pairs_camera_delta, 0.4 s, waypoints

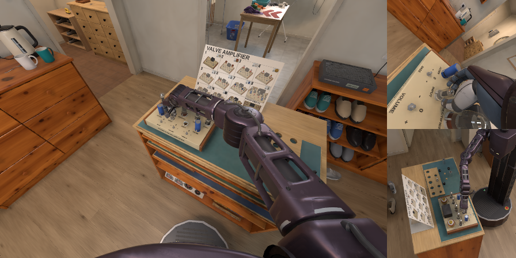R -108 -80 716, 10 50 86, -73 -55 41, 28, tips 13 19 104, 20 60 106, 5 60 105, -9 34 54, -18 32 49. Base. Head 5 52. Camera 615, 0 -62 -79

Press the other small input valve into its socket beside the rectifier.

position x=+3 y=-18 z=-25 rotation rx=+0.0 ry=+0.9 rz=+0.0 thumb thumb_x=+0 thumb_y=-1 thumb_z=+0 index index_x=+0 index_y=+1 index_z=+0 middle middle_x=+0 middle_y=+0 middle_z=+0 ring ring_x=+0 ring_y=+0 ring_z=+1 little little_x=+0 little_y=+1 little_z=+1 | base forward=+0 left=+0 turn_left=+0.0 | head pan=-0.4 tilt=+0.0
